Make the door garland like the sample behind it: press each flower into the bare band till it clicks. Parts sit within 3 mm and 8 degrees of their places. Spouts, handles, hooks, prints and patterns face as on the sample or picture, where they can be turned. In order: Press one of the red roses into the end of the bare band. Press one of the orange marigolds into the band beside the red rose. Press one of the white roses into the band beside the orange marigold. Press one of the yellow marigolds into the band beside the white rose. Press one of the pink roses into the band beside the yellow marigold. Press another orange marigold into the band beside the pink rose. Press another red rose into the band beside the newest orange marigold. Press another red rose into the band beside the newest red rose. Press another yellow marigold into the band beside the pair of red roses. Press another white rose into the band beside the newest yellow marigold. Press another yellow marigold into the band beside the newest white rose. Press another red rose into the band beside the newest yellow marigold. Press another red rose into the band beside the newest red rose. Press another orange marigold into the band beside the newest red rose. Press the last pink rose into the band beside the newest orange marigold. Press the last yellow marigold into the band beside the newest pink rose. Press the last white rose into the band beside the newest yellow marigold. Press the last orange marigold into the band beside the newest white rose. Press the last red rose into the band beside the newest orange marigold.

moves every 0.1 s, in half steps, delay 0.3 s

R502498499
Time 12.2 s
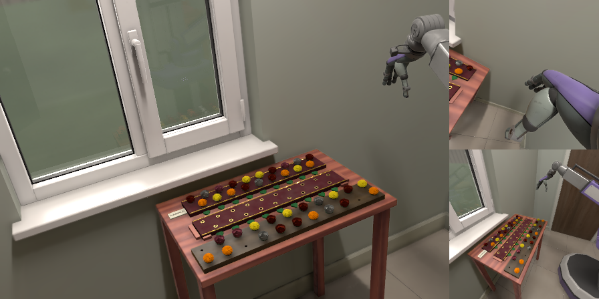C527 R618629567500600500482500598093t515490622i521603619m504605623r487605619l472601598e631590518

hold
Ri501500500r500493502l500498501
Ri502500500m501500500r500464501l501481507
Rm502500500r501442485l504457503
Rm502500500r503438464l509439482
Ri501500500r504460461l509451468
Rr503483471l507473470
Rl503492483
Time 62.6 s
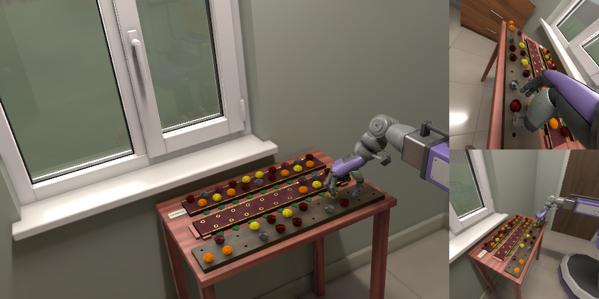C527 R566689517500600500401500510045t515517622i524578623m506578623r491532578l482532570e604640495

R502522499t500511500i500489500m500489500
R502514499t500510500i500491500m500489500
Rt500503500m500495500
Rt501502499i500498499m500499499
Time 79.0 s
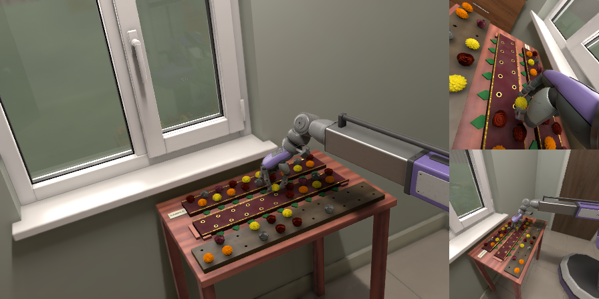C527 R517692542500600500401500510021t515528622i524564623m506565623r492529564l483531556e560642523

R504502499t502519494i498489498m500489496
R502504499
R502504499t502519493
R502504499
R502506499t502520493
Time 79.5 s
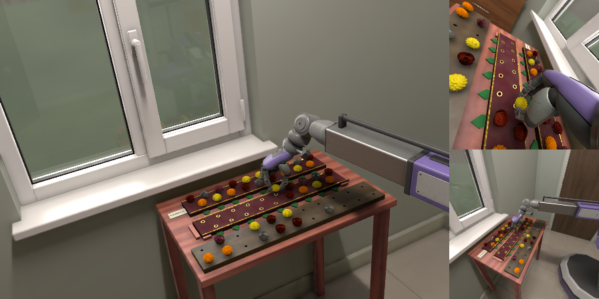C527 R517693542500600500401500510020t515529622i523564623m506564623r492529564l483531556e560643523

R502506499i499491498
R502508499t502521492i499490497
R502508499t502520493i499491498
R502508499
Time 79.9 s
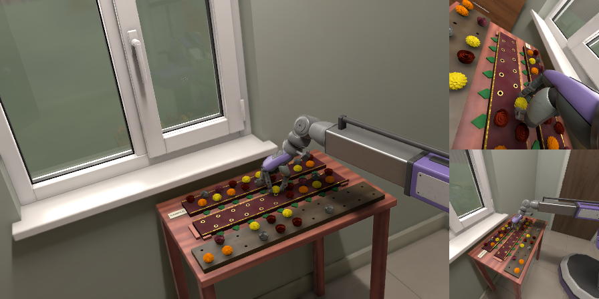C527 R517694543500600500401500510020t515528622i523563623m506564623r492529564l483531556e560644523

R502508499t502521492i498490497m500489495
R502510499t502524491i498488497m500487495
Rt502526489i498487496m499486494
Rt503528489i498486496
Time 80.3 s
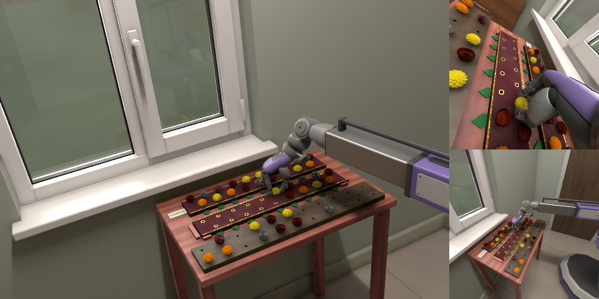C527 R517696542500600500401500510020t515529622i524563623m506564623r492529564l483531556e560646523

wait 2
R502502499t501514495i498493498m500493497r500500499
R502496499t500500499i499500500m501500500r500499500l501500500
Rt500499500i500501500m500501500r499500500l499500500
R503494501r500501500l499500500
R504484499t500501500i500501500m500501500r500501500l500500501
R504474499501498502500t500500499m500501500l501500500
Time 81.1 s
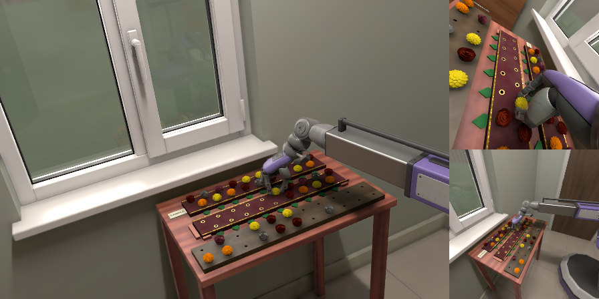C527 R517696542500600500401500510022t515527622i524563623m506565623r492528565l483531556e560646523

R507466495501496502500t500496500i500505500m500505500l501500501
R515466488500494500500t500492500i500510500m500509500r500500503l500500506
R530472472500492500500t500490501i500512500m500511500l500499508
R546478459500490500500t500494500r499501510l500501507
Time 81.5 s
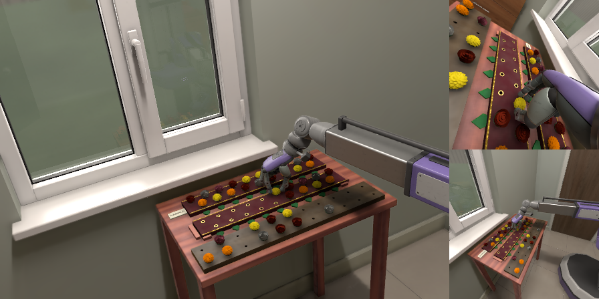C527 R517692542499600500400500509024t515527621i524565623m506567623r492529565l483531556e561642523

R560486445500488500500t500497500l500501504
R571494439500488500500r499501507l500501503
R574498436500488500500r500501504l500501506
R573498434500488500500l500501506
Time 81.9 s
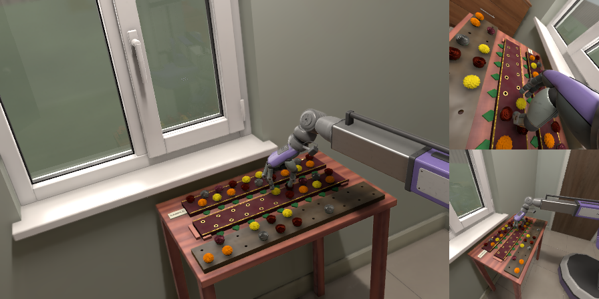C527 R524688536500600500400500503045t515518622i524577623m506578623r492530572l482531563e568639517

R573498434499488498500
R574500436499488498500
R565502441499486498500
R556504451497486499500
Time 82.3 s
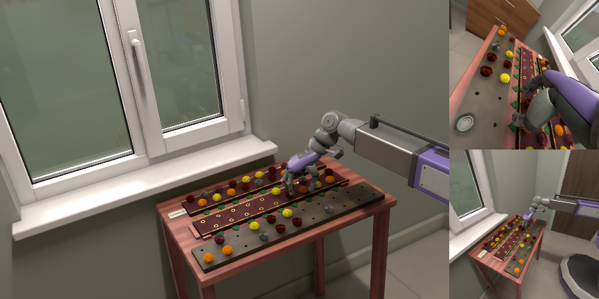C527 R539687523499600501400499495046t515517622i524578623m506578623r492531578l482532569e582639506

R538506466498490501500
R523508481500494500500
R512506491499496498500
hold
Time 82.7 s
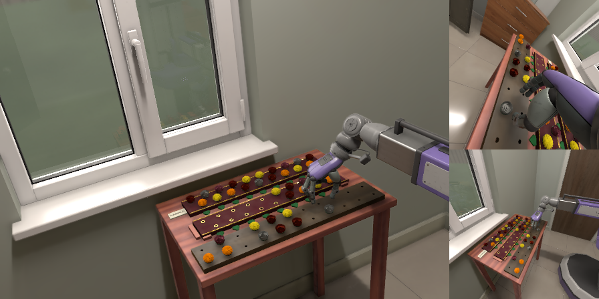C527 R551688513500600500401500486046t515517622i524578623m506578623r492531578l482532570e592640498

hold
hold
R502512499t500503500i499496500m500496500
R500524500t500506500i499493500m500493500
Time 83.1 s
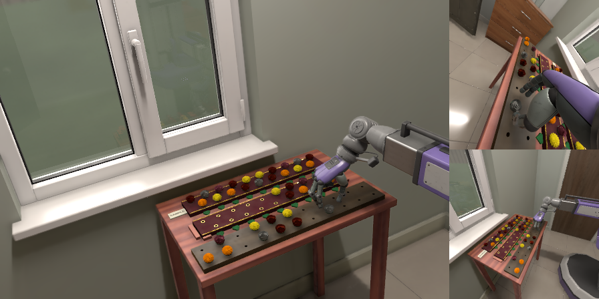C527 R553689511500600500401500484046t515517622i524578623m506578623r492531578l482532570e593640497

R500526500t500509500i500490500m500490500
R502520499t500511500i500489500m500489500
R502512499t500510500i500493500m500489500
R502506499t500509500i500494500m500495500
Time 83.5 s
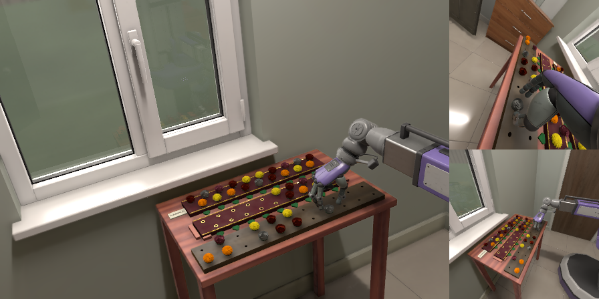C527 R553693511500600500401500484037t515521622i523573623m506573623r492531578l482532570e592644497

Rt500500499i500497499m500499499
Rt501507497i499494499m500496498r500500497l500500499
Rt502514494i498491498m500492496r500499496l501499496
R502498499t502517494i498491498m500492497r500499496
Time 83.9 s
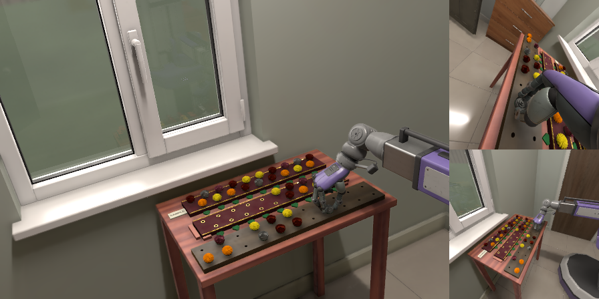C527 R553695511500600500401500484021t515528623i524565623m506565624r492531578l482532570e592645497

R504488499t502518495i499489498m500491497r500499496l502500496
R502474499r500499496l502500496
R495460504r500499496l501500496
R484456508t502518494i498491498r500499496l501499496
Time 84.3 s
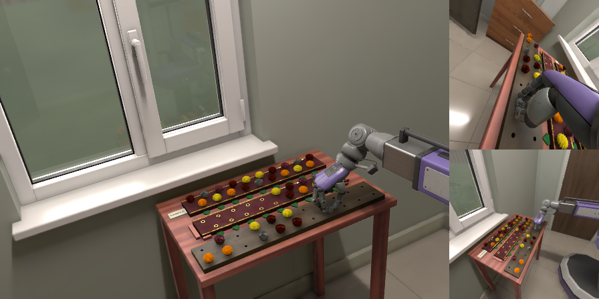C527 R553695511500600500401500484020t515529621i523564623m506564622r492530575l483531566e593645497

R465462520r500499496l500499496
R443474530r500499496
R424486542r500499496l500500498
R413494546r500499496l500501498
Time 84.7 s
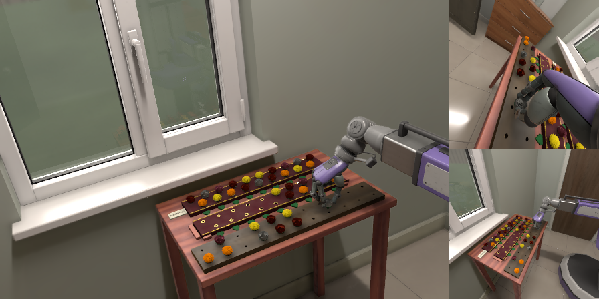C527 R551688512500600500401500484020t515528622i524562623m507563623r492529571l484531561e589638499

R409498547
R410498549
R416502545r500501498
R429510538
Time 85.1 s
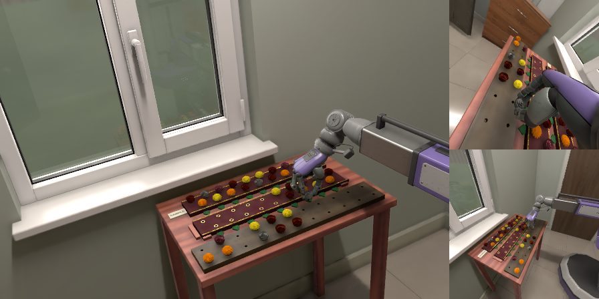C527 R534685521501600500401501484020t515528622i524562623m507563623r492528566l483531558e573637509

R454520524
R475526514r500501498
R491524505
R498516501
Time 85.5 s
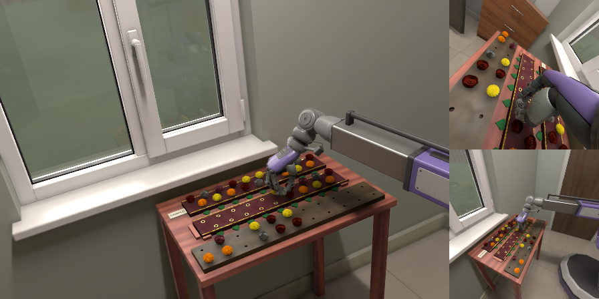C527 R518687529501600500401501483020t515528622i524562623m507563623r492528565l483531557e559639518

hold
hold
R502498499
hold
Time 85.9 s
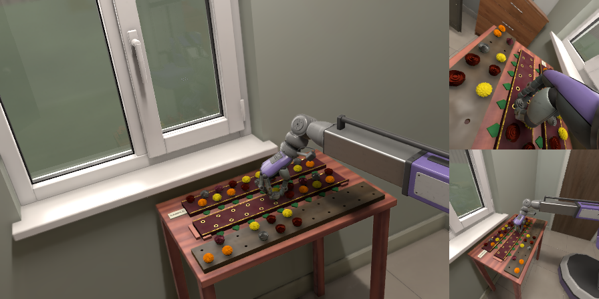C527 R516692530500600500401500484020t515528622i524562623m507563623r492529564l483531557e558642518

hold
Rt504526489i498488497m499489495
R502500499t504528488i498487496m499488495
R502502499i498486496
R502506499m499487495
R502506499i497485496
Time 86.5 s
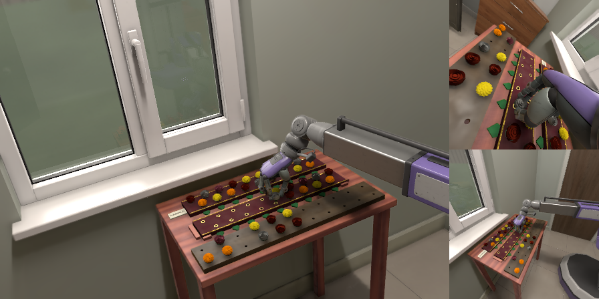C527 R516692530500600500401500484019t515529622i524562623m506563622r492529564l483531557e558642519

R502506499m499487494
R501506497
R501506497
R502506499
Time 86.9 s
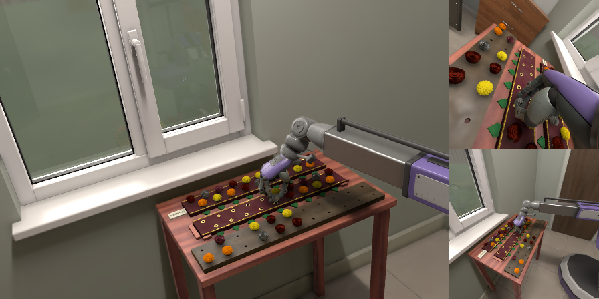C527 R516693530500600500401500484019t515530621i524563623m506564623r492529564l483531557e558644519

R502508499
R502508499
R502510499
R500510500
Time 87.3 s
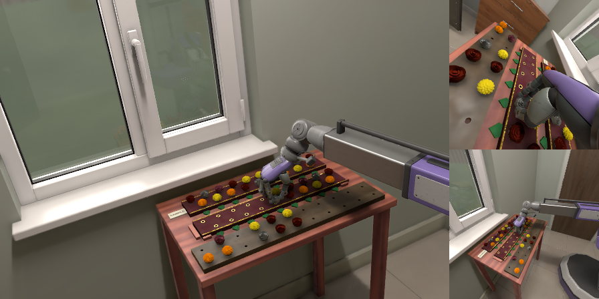C527 R516695530500600500401500484019t515530621i524563623m505563623r492529564l483531557e558645519

hold
hold
R502502499t502514495i499492498m500494498
R502498499t500501500i500501500m500501500r500500499
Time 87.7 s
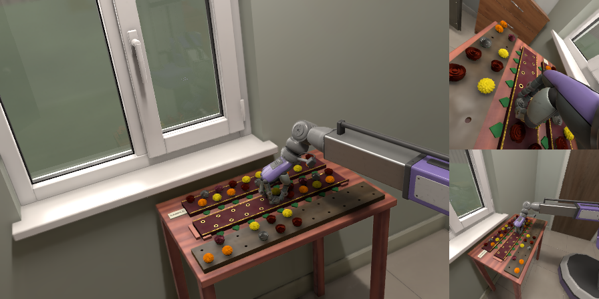C527 R516696530500600500401500484019t515529621i524563623m505563622r492529564l483531557e558646519

R502496499t500499500r500500501
R502494499i500501500m500501500r499500500
R502486499r500500499
R503474497t500500499i500501500m500501500r500500499
R505466490t500496500i500505500m500505500r501500500
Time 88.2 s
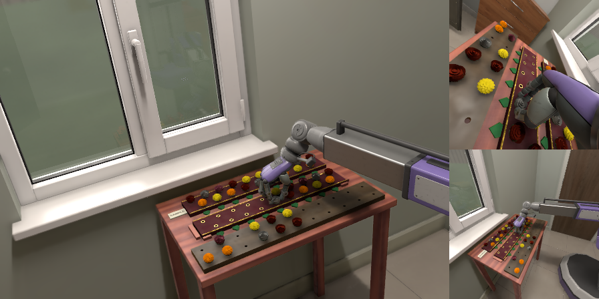C527 R516695530500600500401500484022t515527622i524565623m505564622r493529565l483531557e558645519

R507466480t500493500i500510500m500509500r500500503l499501504
R516474458t500490501i500512500m501511500r499501509l500500508
R523478438m501509500r499501509l499500510
R527488425t500496500l500500506
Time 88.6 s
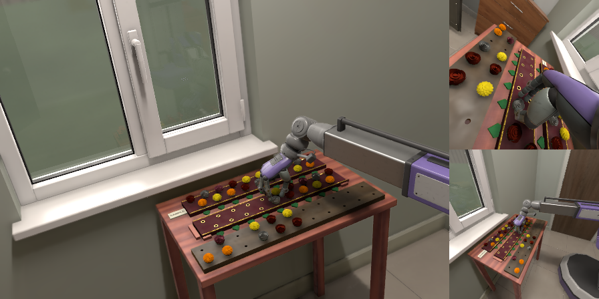C527 R516691529500600500401500484027t515525621i524568623m505567623r493529565l483531557e558641517

R526498428r499502504
R520506445r499501503l500501502
R511508468l500501502
R506506487r500500502l500501502
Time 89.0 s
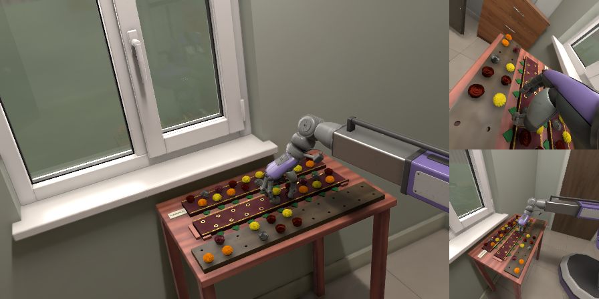C527 R520688517500600500401500484046t515517622i524578623m506578623r492530574l482531566e564639504

Rl500501502
Rl500500503
hold
Rl500500501
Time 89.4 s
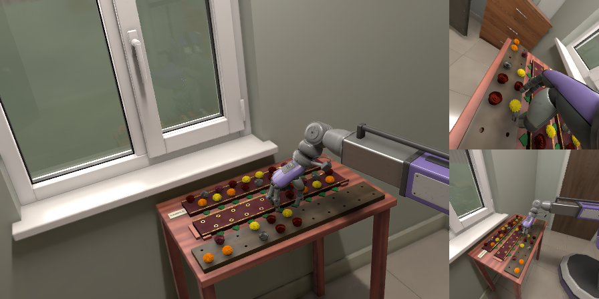C527 R522689511500600500401500484046t515517622i524578623m506578623r491531577l482532568e565640500

R501504497t500503500i500496500m500497500l500500501
R501518497t500506500i500493500m500494500
R502526499t500509500i500490500m500490500
R500524500t500510500i500489500m500489500
R502516499t500510500i500494500m500489500
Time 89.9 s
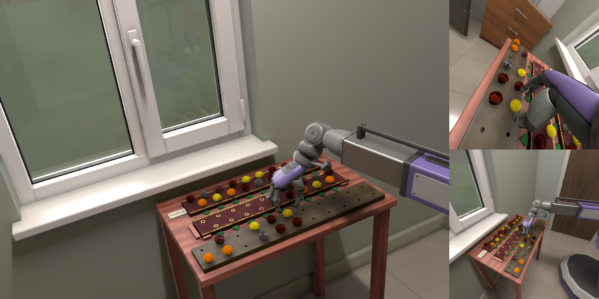C527 R522690511500600500401500484043t515518622i524576623m506577623r491531578l482532570e565642500

R502508499t500509500i500494499m500496500
Rt500499500i499498500m500500499
Rt500504498i499495499m500497498r500500498l501500499
Rt501511495i498492498m500492497r500499496l502499496
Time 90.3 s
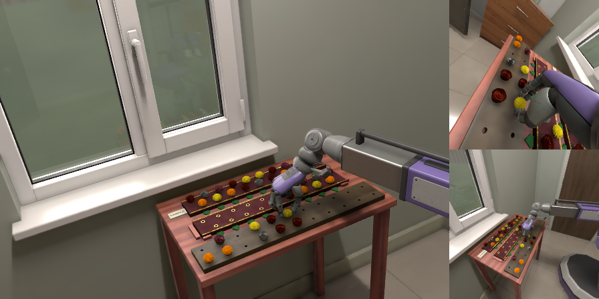C527 R522695511500600500401500484022t515528622i524565623m506565623r491531578l481532570e565645500

Rt502517494i499490498m500491497
R502492499t502516495r500499496l502499496
R502482499t501511497i499494499m499495499r500499496l502499496
R499468503r500499496l501499496
R495456508r500499496l501499496
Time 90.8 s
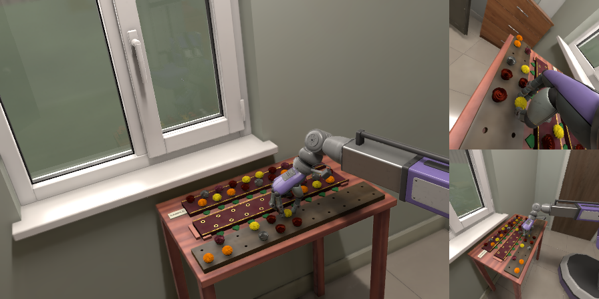C527 R522695511500600500401500484020t515529621i524563623m507564622r492530575l483531566e565645500

R486458525r500499496l501500497
R475468546r500499496l501500497
R461482566r500499496
R451490579
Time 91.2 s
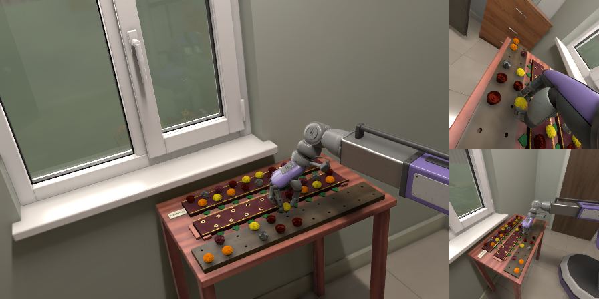C527 R521687513500600500401500484020t515528621i524563623m506564623r492529571l484530561e564639502

R450498581t501513496i499493498m500494497r500500496l500501499
R454506575t502515495m500493497l500501499
R464514558t502516495i499491498m500492497l500501499
R479524536r500500497
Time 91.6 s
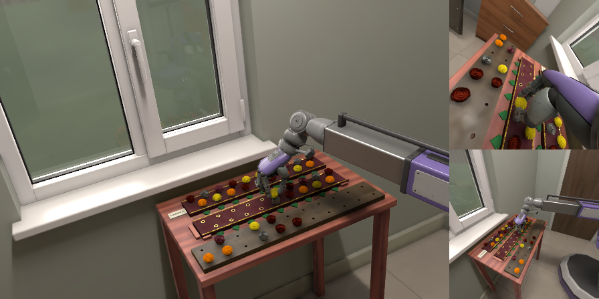C527 R511685528500600500401500484020t515528621i524563623m506564623r492528568l484530559e554637517

R491526516
R498520505t501510497i499494499m500495498r500500497
R502510499
Rt501511497r500501498
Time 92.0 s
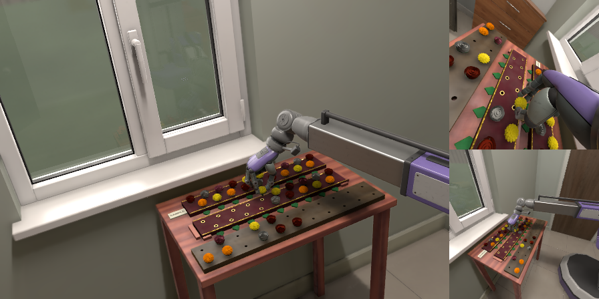C527 R505690537500600500401500484020t515529621i524563623m506564622r492528565l483531557e548641526

hold
R502498499
hold
Rt501514496i499493499m500494498
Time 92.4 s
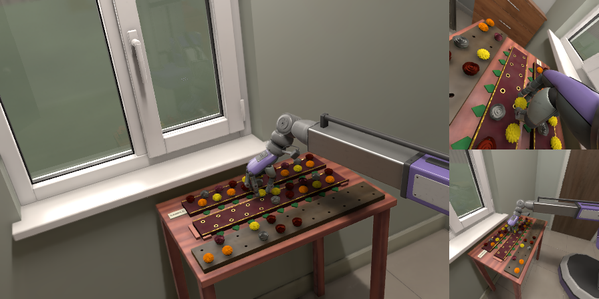C527 R505692537500600500401500484020t515528621i524563623m506564622r492529565l483531557e548642526

R502498499t502518494i498491498m500492497
R502500499t502519494
R501504497t502520493i498490497m500490496
R501506497
R502506499
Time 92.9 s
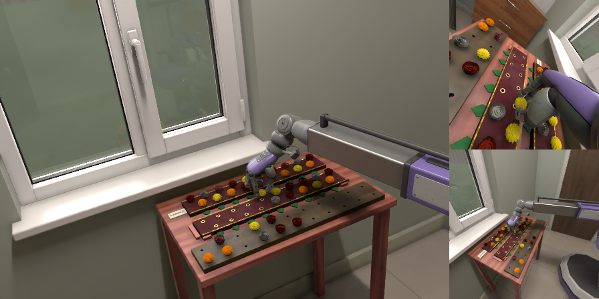C527 R505692537500600500401500484020t515528621i524562623m506564622r492529564l483531557e548642526

R502504499m500490497
R502504499
R502506499
R502508499
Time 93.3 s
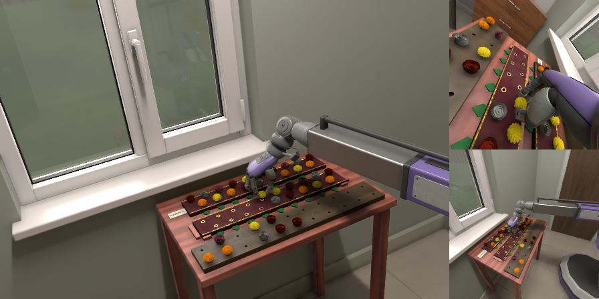C527 R505694537500600500401500484019t515529621i524563623m506564622r492529564l483531557e548644526

R502508499
R501508497t503521493i498489498m499489496
R502512499t503524491i498487497m499488495
Rt503526490i498486496m499487494
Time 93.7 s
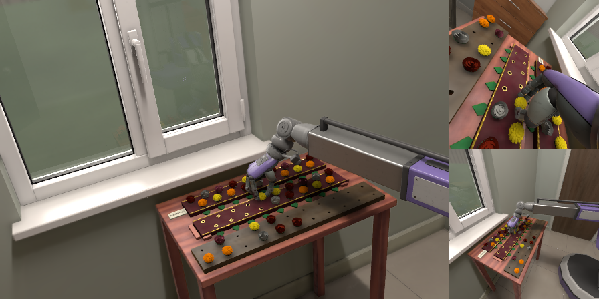C527 R505695537500600500401500484019t515529621i524562623m506564623r492529564l483531557e548645526

Rt504528489i498485496m500486494
hold
Rt504527489i497486496
hold
R504506499t502515496i498493499m499493498r500500499
R504500499t500501500i501500500m499500500r500501500l499500500
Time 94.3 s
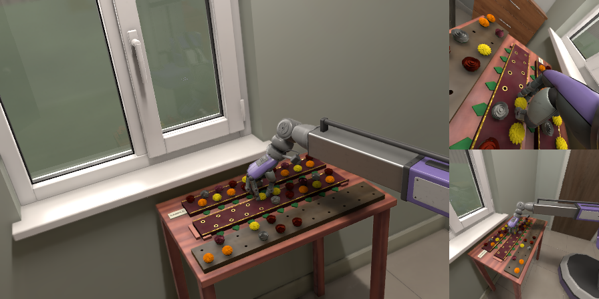C527 R505696537500600500401500484019t515528621i524561623m507563622r492529564l483531557e548646526

R504496499t500499500m500501500r499500500l499500500
Ri500501500r499500500l501500500
R502490499t500499499m501501499r500499500l501500500
R502480499i499501500
R504470494t500496500i500505500m500504500l500500501
R508464488t500493500i500512499m500508500r500500504l500499505
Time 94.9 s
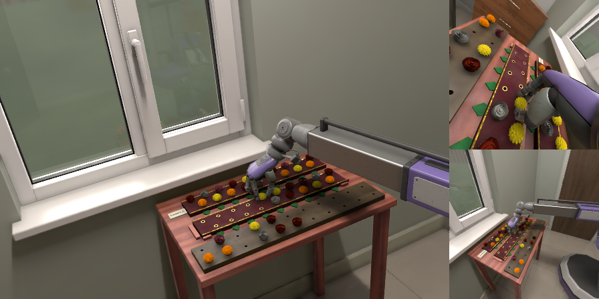C527 R505695537500600500401500484023t515526622i525563623m506565623r492529565l483531557e548645526

R519468471t500490501i500515500m500511501r499502509l500500509
R530476448i499510499m500509500l500500506
R543484426t500496500r499501506l499502506
R550490412t501500500r500501503l500502506
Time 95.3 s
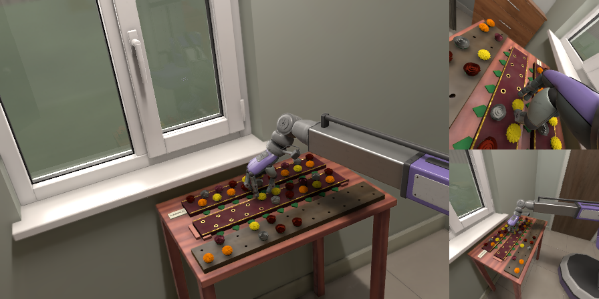C527 R506690536500600500401500484034t515522621i525571623m507571622r492528567l483530559e550640523

R556496404r500501503
R557498401r500501503l500501504
R554500407
R548502418
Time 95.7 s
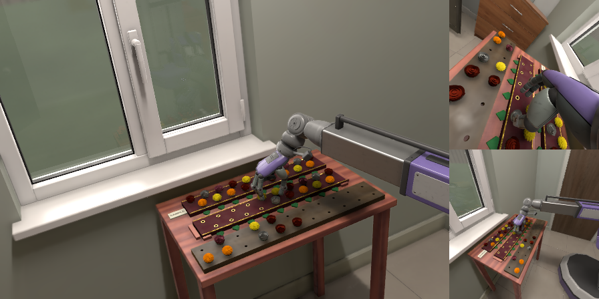C527 R515687521500600501401500484046t515516622i524578623m507578622r491530575l482532567e560639507

R538504436l500500501
R524506461
R512506481
hold
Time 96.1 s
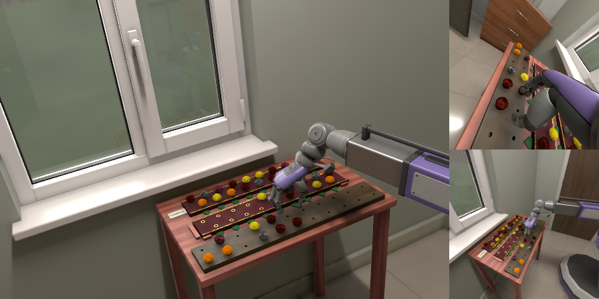C527 R525688503500600501401500484046t515517622i524578623m507578622r491531578l482532570e570639491

R502500499
hold
hold
R502512499t500501500i500499500m500499500
